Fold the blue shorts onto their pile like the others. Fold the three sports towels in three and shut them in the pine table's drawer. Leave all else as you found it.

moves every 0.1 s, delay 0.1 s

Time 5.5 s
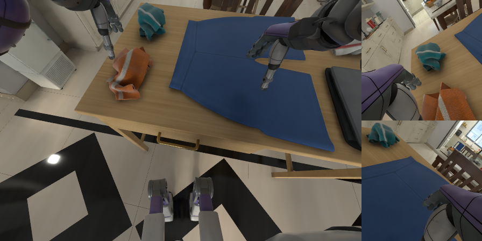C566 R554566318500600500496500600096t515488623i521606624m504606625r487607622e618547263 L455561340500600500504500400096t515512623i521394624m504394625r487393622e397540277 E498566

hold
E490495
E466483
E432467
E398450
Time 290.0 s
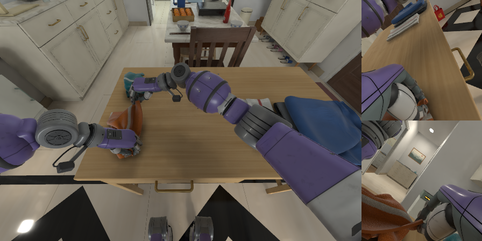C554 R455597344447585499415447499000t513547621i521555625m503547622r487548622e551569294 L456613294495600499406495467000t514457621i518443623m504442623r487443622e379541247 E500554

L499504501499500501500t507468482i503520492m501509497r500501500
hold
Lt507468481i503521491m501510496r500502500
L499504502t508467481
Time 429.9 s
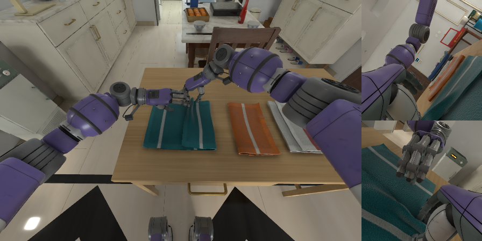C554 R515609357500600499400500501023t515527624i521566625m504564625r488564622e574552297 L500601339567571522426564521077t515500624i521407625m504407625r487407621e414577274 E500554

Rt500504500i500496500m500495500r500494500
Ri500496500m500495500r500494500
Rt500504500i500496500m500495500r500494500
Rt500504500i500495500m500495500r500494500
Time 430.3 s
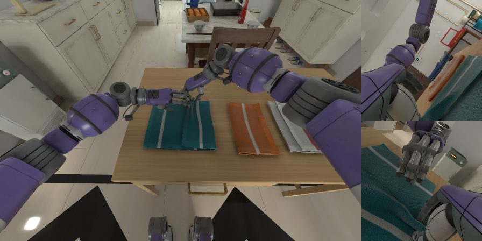C554 R515609357500600499400500501014t515531624i521562625m504558625r488557622e574552297 L500601339567571522426564521077t515500624i521407625m504407625r487407621e414577274 E500554

Rt500504500i500495500m500495500r500494500
Rt500504500i500495500m500495500r500494500
Rt500504500i500495500m500495500r500495499
Rt500505500i500494500m500494500
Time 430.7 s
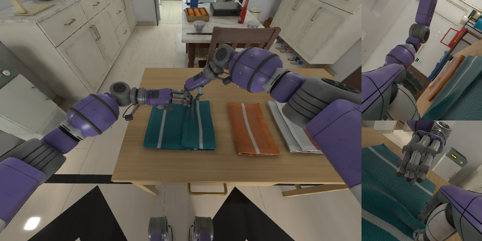C554 R515609357500600499400500501005t515534625i521557626m504553626r487550622e574552297 L500601339567571522426564521077t515500624i521407625m504407625r487407621e414577274 E500554

Rt500506499i500494499m500494499
Rt500504500i500492499r500499500
Rt500505499m500497499
Rt502522493i499488496m501493496
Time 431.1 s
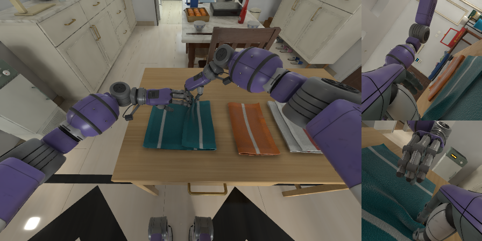C554 R515609357500600499400500501004t515533626i521554626m504550627r487547621e574552297 L500601339567571522426564521077t515500624i521407625m504407625r487407621e414577274 E500554

Rt504538482i498479490m502487493
Rt507549472i497472485m502483490
Rt507547473
Rm504485491
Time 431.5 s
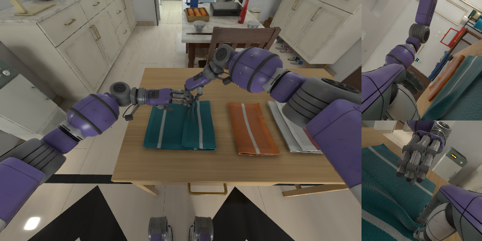C554 R515609357500600499400500501000t514535625i521553626m502549626r487547621e574552297 L500601339567571522426564521077t515500624i521407625m504407625r487407621e414577274 E500554

hold
hold
R500497500500500502500
R501493500500500504500
R501490500501499507500
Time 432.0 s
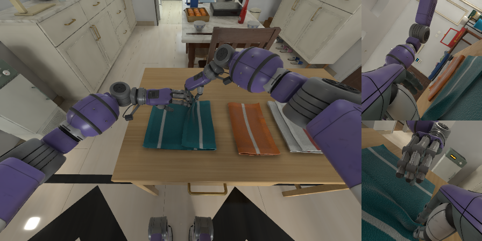C554 R515608357498600499400498501000t515536625i521553626m503549626r487547621e575552297 L500601339567571522426564521077t515500624i521407625m504407625r487407621e414577274 E500554

R502489500501499509500
R502490500500500511500e509502495
R502490500500500513500
R502492500500500514500
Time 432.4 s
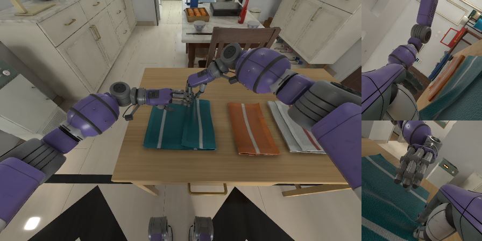C554 R515605357487599500401487500000t515536625i521553626m503550626r487547621e578553296 L500601339567571523426564521077t515500624i521407625m504407625r487407621e414577274 E500554

R501494499500500514500
R501495499500500511500
R501497499500500507500
R500499500500500504500
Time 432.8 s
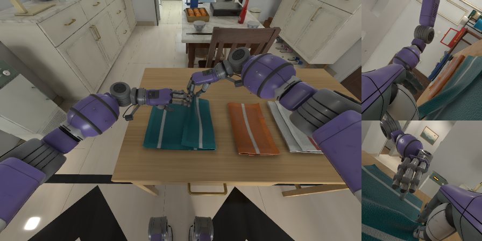C554 R515601357468595500405468500000t515536625i521553626m503550626r487547621e580556293 L500601339567571522426564521077t515500624i521407625m504407625r487407621e414577274 E500554

hold
R500500500
hold
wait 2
L501500500
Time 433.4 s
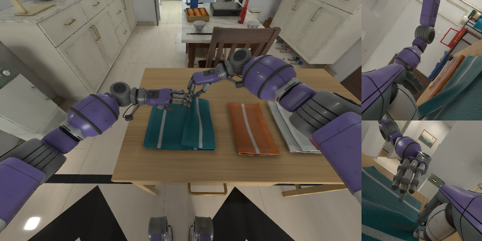C554 R515601357466594500406466500000t515536625i521553626m503550626r487547621e581557293 L500601339567571522426564521077t515500624i521407625m504407625r487407621e414577274 E500554

L503501500
L505501501
L505502501e502499504
L505502501
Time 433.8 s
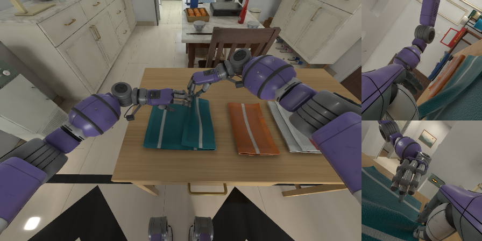C554 R515601357466594500406466500000t515536625i521553626m503550626r487547621e581557293 L501601340567571522426564521077t515500624i521407625m504407625r487407621e415577274 E500554

L505502501
L506501502
L506502502
L506502501
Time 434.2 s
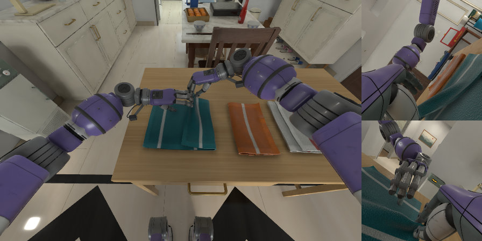C554 R515601357466594500406466500000t515536625i521553626m503550626r487547621e581557293 L503602340567571522426564521077t515500624i521407625m504407625r487407621e416577275 E500554

L506502501
L506501501
L505501501
L506501501
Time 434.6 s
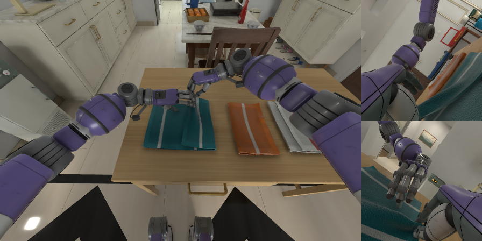C554 R515601357466594500406466500000t515536625i521553626m503550626r487547621e581557293 L506603341567571522426564521077t515500624i521407625m504407625r487407621e418578276 E500554

L506501501
L506501501
L506501501
L506501501
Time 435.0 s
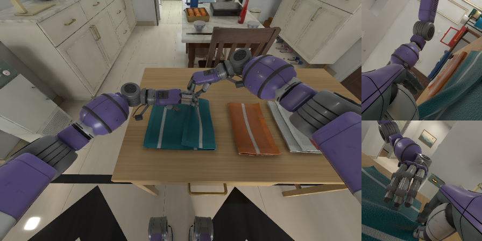C554 R515601357466594500406466500000t515536625i521553626m503550626r487547621e581557293 L508603341567571522426564521077t515500624i521407625m504407625r487407621e420578277 E500554

L506501501
L506500501
L506500501
L506500501
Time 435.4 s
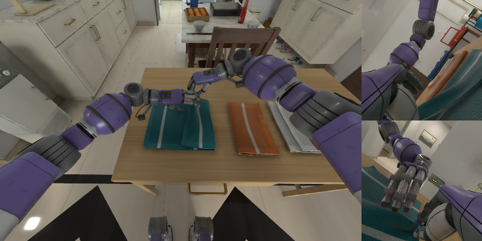C554 R515601357466594500406466500000t515536625i521553626m503550626r487547621e581557293 L511603341567571522426564521077t515500624i521407625m504407625r487407621e421579278 E500554

L506501501
L505500501
L506500501
L506500500
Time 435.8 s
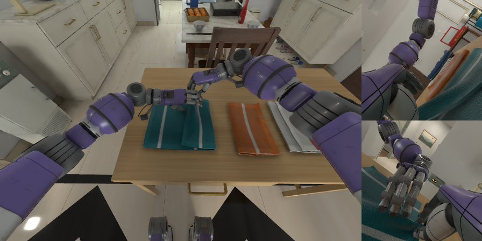C554 R515601357466594500406466500000t515536625i521553626m503550626r487547621e581557293 L513603342567571522426564521077t515500624i521407625m504407625r487407621e423579278 E500554

L506500500
L506500500
L506500501
L506500501
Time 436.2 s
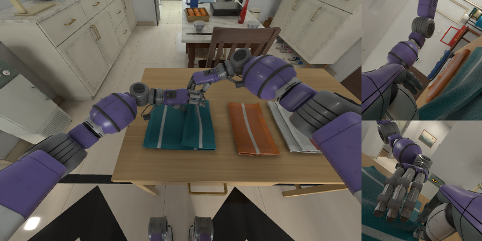C554 R515601357466594500406466500000t515536625i521553626m503550626r487547621e581557293 L516604342567571522426564521077t515500624i521407625m504407625r487407621e425579279 E500554

L506500500e502498503
L506500500
L506500500
L506500500
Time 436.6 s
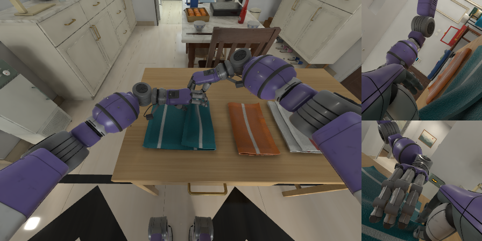C554 R515601357466594500406466500000t515536625i521553626m503550626r487547621e581557293 L518604342567571523426564521077t515500624i521407625m504407625r487407621e426579280 E500554

L506500500
L506499500
L506499500
L506499500
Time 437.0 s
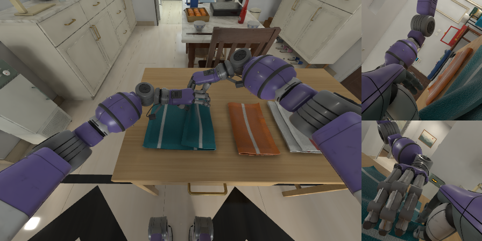C554 R515601357466594500406466500000t515536625i521553626m503550626r487547621e581557293 L521603342567571522426564521077t515500624i521407625m504407625r487407621e428579281 E500554

L505498500
L505497500
L504496500
L503495499
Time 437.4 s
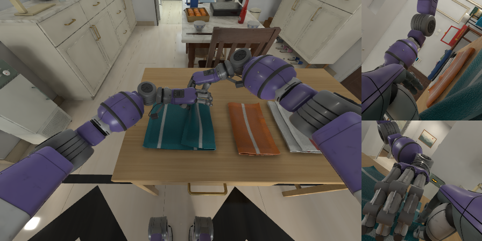C554 R515601357466594500406466500000t515536625i521553626m503550626r487547621e581557293 L523602342567571522426564521077t515500624i521407625m504407625r487407621e429579281 E500554

L501494500
L500494500
L500495500
hold
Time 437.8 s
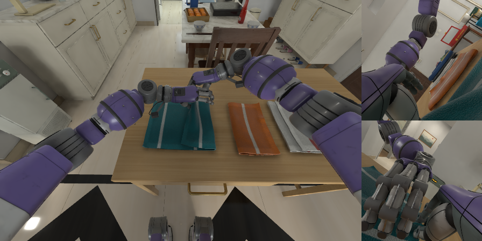C554 R515601357466594500406466500000t515536625i521553626m503550626r487547621e581557293 L523600342567571522426564521077t515500624i521407625m504407625r487407621e429578282 E500554

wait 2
L501500500t500497500i500502500m500501500r500505500
Lt500490501i500506501m500503500r500506500
L501500500501501500500t500496500i500504500m500504500r500503500
Lt500489500i500506500m500504500r500504500
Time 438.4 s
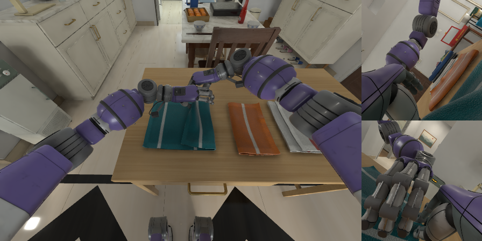C554 R515601357466594500406466500000t515536625i521553626m503550626r487547621e581557293 L524600342567571522426564521073t515497625i521409625m504408625r487410621e428578282 E500554

Lt500502499i500500499r500502500
Lt500499500i500501500r500503500
Lt501484499i500510500m500507500r500506500
Lt500498500i500503500m500502500r500502500
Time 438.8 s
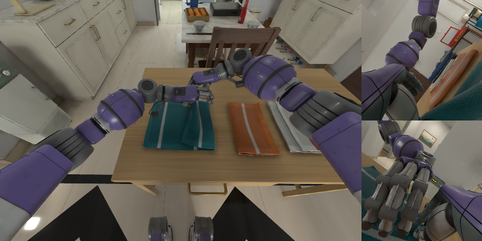C554 R515601357466594500406466500000t515536625i521553626m503550626r487547621e581557293 L524600342567571523426563522065t515492624i521412625m504412625r487413621e429578282 E500554

L499501501t500500499r500503500
L498502501t500494499i500505500m500505500r500507500
L498502501t500499500i500503500m500503500r500502500
L497502500t500496500i500505500m500505500r500504500
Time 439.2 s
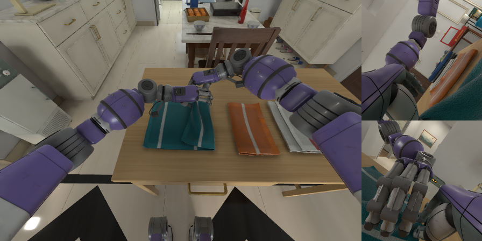C554 R515601357466594500406466500000t515536625i521553626m503550626r487547621e581557293 L523600342567571523426563522055t515487624i521417625m504415625r487418622e429578282 E500554

L497502501i500502500m500505500
L496503501t500493500i500505500m500502500r500505500
L496503501t500499500i500502500m500502500r500502500
L496503501t500497500i500505500m500505500r500505500
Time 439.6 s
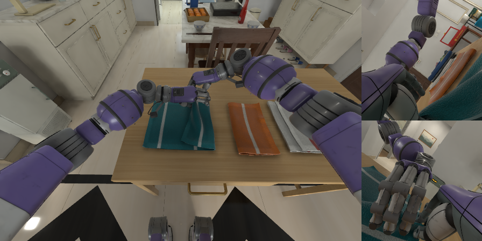C554 R515601357466594500406466500000t515536625i521553626m503550626r487547621e581557293 L522601342567571522426563522045t515482624i521423625m504422625r487423622e429578282 E500554

L496502501t500497500i500505500r500505500
L497502501i500505500m500505500
L497503501t500497500i500505500m500505500r500505500
L497503501t500497500i500505500m500505500r500505500
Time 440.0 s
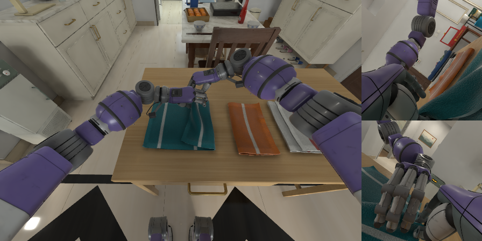C554 R515601357466594500406466500000t515536625i521553626m503550626r487547621e581557293 L521602343567571523426563522035t515478624i521429625m504426625r487428622e428579281 E500554

L497502501t500497500i500505500m500505500r500505500
L497502501t500494500i500505500m500505500r500505500
L497502501t500496500i500505500m500505500r500505500
L498502501t499494500i500505500m500505500r500505500
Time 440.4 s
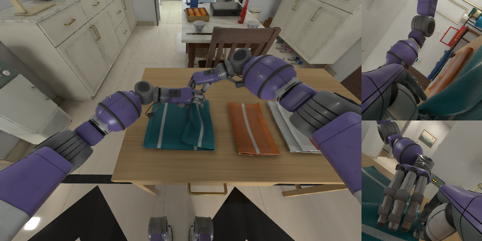C554 R515601357466594500406466500000t515536625i521553626m503550626r487547621e581557293 L519603343567571523426563522026t516474624i521435625m504432625r487434622e428579281 E500554

L498502500i500505500m500505500r500505500
L498502500t500496500i500505500m500505500r500505500
L497502501t500496500i500505500m500505500r500505500
L497502501t500496500i500506500m500505500r500505500
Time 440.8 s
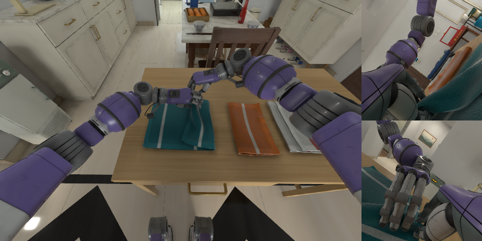C554 R515601357466594500406466500000t515536625i521553626m503550626r487547621e581557293 L518604343567571523426563522014t515469624i521441626m504439625r487440622e428579281 E500554

Lt500496500i500506500m500505500r500505500
L499501500t500495500i500506500m500505500r500505500
Lt500495500i500506499m500505500r500506500
Lt500495500i500506498m500505500r500506500
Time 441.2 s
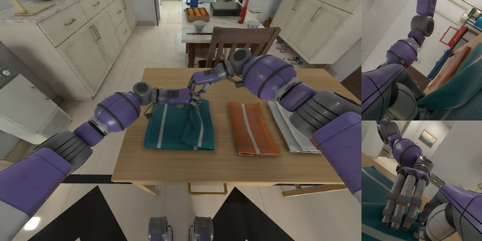C554 R515601357466594500406466500000t515536625i521553626m503550626r487547621e581557293 L518604344567571523426563522003t515464624i521447626m504445625r487446622e428579281 E500554

Lt500494500m500506500r500505500
Lt500493499m500506499
Lt501484495i499509497m501504498
Lt504468485i498519492m501509495
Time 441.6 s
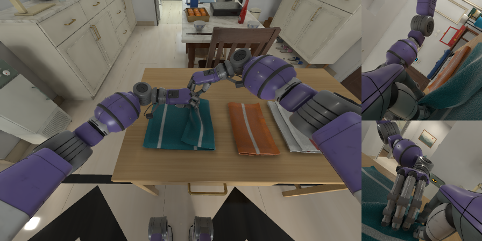C554 R515601357466594500406466500000t515536625i521553626m503550626r487547621e581557293 L518605344567571523426563522000t515463626i521448626m503450626r487452622e428579281 E500554

Lt506455474i497528486m502513492
Lt507455473i497528485
Li497529485m502513492
Lt507456473
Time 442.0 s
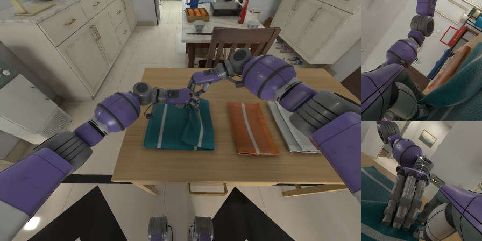C554 R515601357466594500406466500000t515536625i521553626m503550626r487547621e581557293 L518605344567571523426563522000t515460625i521449626m502451625r487453622e428579281 E500554

hold
Lm501513492
Rt506545475i497472485
Rt504535483i498480490m502490494r500503500
Rt501516494i499493496m501500497r500507500
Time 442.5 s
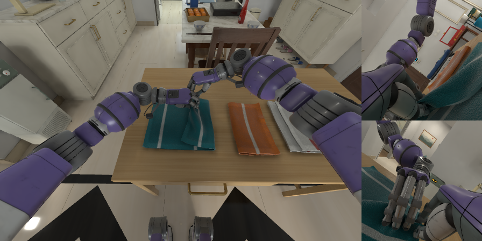C554 R515601357466594500406466500000t515536625i521554626m503550626r487547621e581557293 L518605344567571523426563522000t515460625i522450626m504451625r487453622e428579281 E500554

Rt500502499i500501499m500506499r500508500
Rt499501500i500501499r500507500
Rt499501500m498503499
Rt499499500i499501499m499504499r500504500
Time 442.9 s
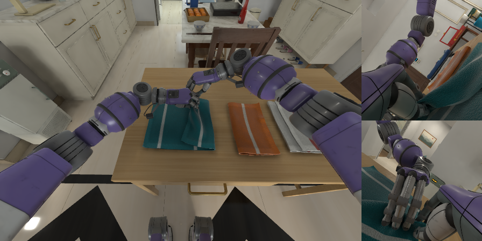C554 R515601357466594500406466500005t515536625i522557626m504556626r487555621e581557293 L518605344567571523426563522000t515460625i522450626m504451625r487453622e428579281 E500554

Rt500498499i499502498m499505498r500504500
R499499500m500503499
Rt500495499i500506499m501503501r500505500
R500498501i500505501m501503501
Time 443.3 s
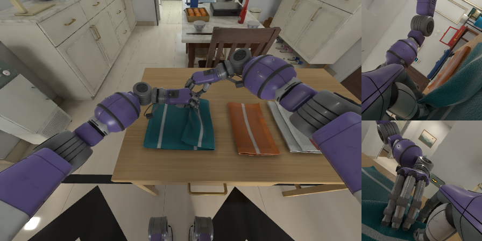C554 R515601357466594500406466500010t515534624i521559624m503561624r487559621e581557293 L518605344567571523426563522000t515460625i522449626m504451625r487453622e428579281 E500554

R501498501t500495500i500505501m501504501r500506500
R501496501t500496501i500504501m500504500
R501492501500500498500t500495500i500505500m500505500r500506500
R502485502500501495500i500503500r500503500
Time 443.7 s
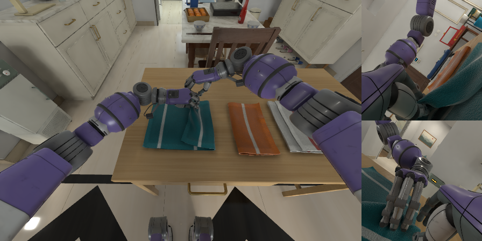C554 R515600357466594500406466500021t515529624i521565625m504565625r487566621e581557293 L518605344567571523426563522000t515460625i522449626m504451625r487453622e428579281 E500554

R505477502500500493500t500494500i500505500m500506500r500506500
R508472502500500493500t500497500i500502500m500503500r500502500
R510477501500500494500t500495500i500505500m500505500r500505500e507481503
R513484500500501495500i500503500m500502500r500503500e509484501
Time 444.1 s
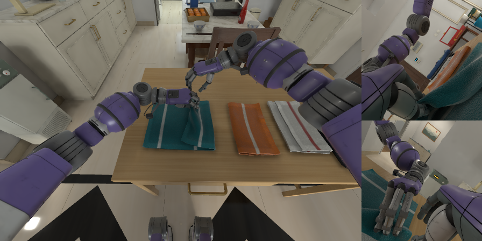C554 R518591358475597501403475500031t515524624i521570625m504571625r487571621e582551294 L518605344567571523426563522000t515460625i522449626m504451625r487453622e428579281 E500554

R517489500499501496500t500496500i500504500m500503500r500504500
R520490500499501497500t500497500i500503500m500503500r500503500
R524492500500501497500t500497500i500503500m500503500r500503500
R526493499500501496500t500497500i500503500m500503500r500503500
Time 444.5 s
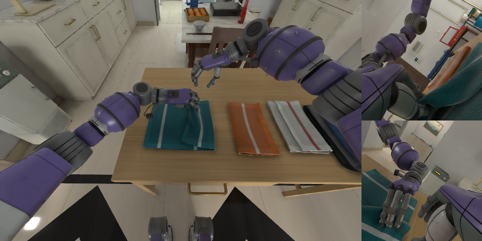C554 R525586358480598500402480502040t514520624i521574625m504574625r487575621e586546294 L518605344567571523426563522000t515460625i522449626m504451625r487453622e428579281 E500554

R530495499500501496500m500502500
R531496498499501497500t501497500i500502500m500502500r500502500
R527498498499501498500
R520498499500501498500
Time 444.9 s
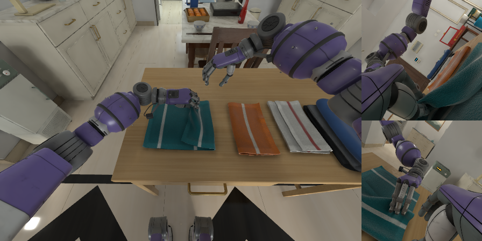C554 R536584358484599500401484503045t515517624i521577625m504577625r487577621e591544292 L518605344567571523426563522000t515460625i522449626m504451625r487453622e428579281 E500554

R510500500
R503500500
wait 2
L498500500499500500500
L495500500497499500500e496497501
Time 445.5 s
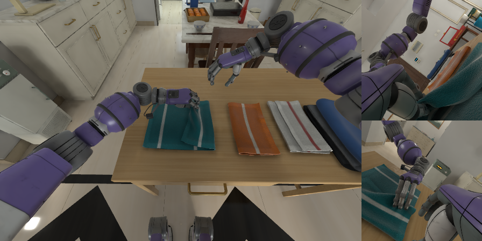C554 R541584357486599500401486504047t515516624i521577625m504578625r487578621e593543290 L518605344567571523426563522000t515460625i522449626m504451625r487453622e428579281 E500554

L492500501496499500500e494496501
L491501500495500500500
L490503499495500500500
L490502499494500500500
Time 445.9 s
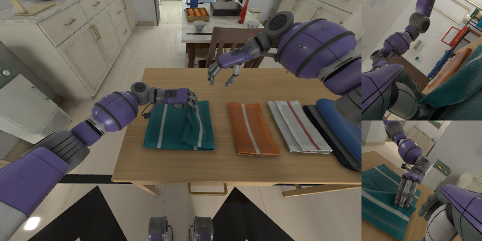C554 R541584357486599500401486504047t515516624i521577625m504578625r487578621e593543290 L515605344567572519426564518000t515460625i522449626m504451625r487453622e426578281 E500554

L491504499493500500500
L492505499492500500500
L494507498494500500500
L496508497496500500500
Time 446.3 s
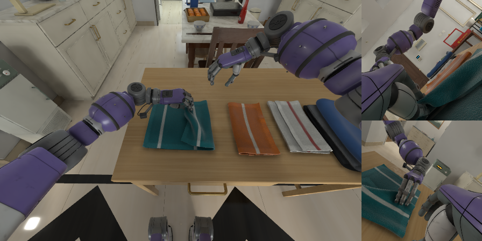C554 R541584357486599500401486504047t515516624i521577625m504578625r487578621e593543290 L511606343567573513426566512000t515460625i522449626m504451625r487453622e425578281 E500554

L499507498
L500506499499500500500
hold
hold
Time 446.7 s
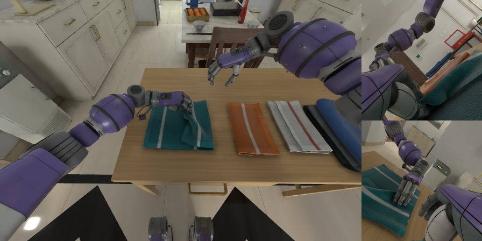C554 R541584357486599500401486504047t515516624i521577625m504578625r487578621e593543290 L510609342567574510426566510000t515460625i522449626m504451625r487453622e426579280 E500554

hold
R498500500 L501499500t506459476i496525486m501512493r500499500
R495501500500500499500t500501500r500499500 Lt503473488i498515493m500506496r500497500
R492502500500499498500i500499500 L502498499t500497497i499498498m500494499r500492500
R491503500500499498500i500501500e496496504 L502497499t500499500i499499500m500497500r500495500
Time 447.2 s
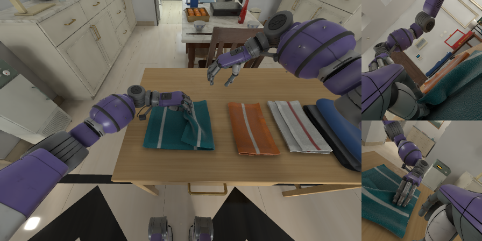C554 R541584357486599500401486504047t515516624i521577625m504578625r487578621e593543290 L511609342567574510426566510000t515460625i522449626m504451625r487452622e426579280 E500554

R489503500500499498500t500505500i500498500m500498500 L503497499t500506500i500494499m501491500r500491500
R489503500500499498500t500501500i500499500m500499500r500499500 L503497500t501505501i500497499r500496500
R488504500500499498500t500505500i500497500m500498500 L504497500t501511500i500491498m501489500r500491500
R488505500500500498500t500499500i501500500m500499500 L504497500t501503500i500497500m500498500r500498500
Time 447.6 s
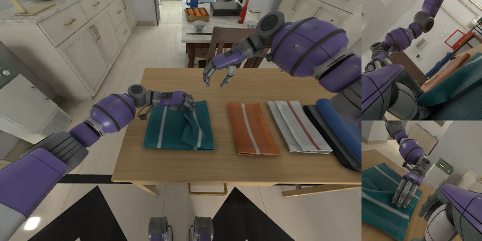C554 R537585357490599500401490503042t515519624i521576625m504576625r487577621e591542292 L512608342567574510426566510005t515463624i521443625m504443625r487443622e426578280 E500554

R487505500500500498500i501500500 L504497499t500506500i500494501m500495501r500493500
R487506500500499498500i500501500 L504497498t500502500i500497501m500498500
R486506500500499498500i499500500 L505497498t500508500i500492500m500492500r500491500
R485507499 L505497497t500501500i500499500m500499500r500498500
